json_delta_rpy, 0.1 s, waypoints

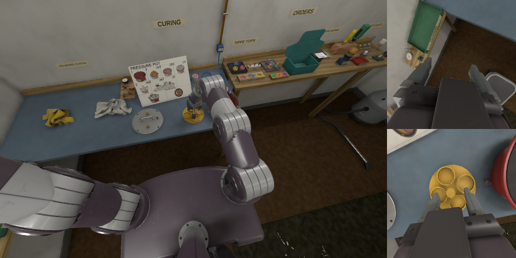R 621 -137 81, 37 -3 -93, -7 -100 0, 60. L 232 562 377, 21 46 -86, 30 -87 -39, 94. Base. Camera 8 -12 882, 49 -10 -87, -20 -98 0

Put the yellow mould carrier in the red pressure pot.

{"right": {"position": {"x": 9.0, "y": -0.5, "z": -15.6}, "rotation": {"roll": 0.3, "pitch": 0.4, "yaw": 0.0}}, "left": {"position": {"x": -0.4, "y": 0.4, "z": -0.2}, "rotation": {"roll": 0.7, "pitch": -0.1, "yaw": 0.3}}, "base": {"forward": -0.2, "left": 0.4, "turn_left": 0.0}}
